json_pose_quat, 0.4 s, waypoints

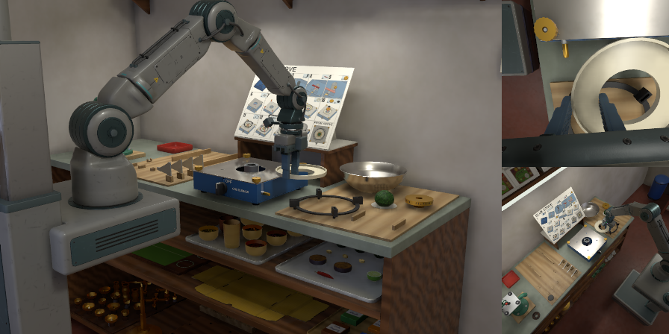R 637 -89 108, 0 0 -100, 100 7 0, 36. Base. Camera -640 -1042 508, 74 64 -23, 65 -76 0
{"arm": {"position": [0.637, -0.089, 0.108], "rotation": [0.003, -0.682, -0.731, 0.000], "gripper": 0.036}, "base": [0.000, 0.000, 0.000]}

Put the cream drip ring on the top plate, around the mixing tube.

{"arm": {"position": [0.651, 0.060, 0.127], "rotation": [0.003, -0.596, -0.803, -0.007], "gripper": 0.026}}
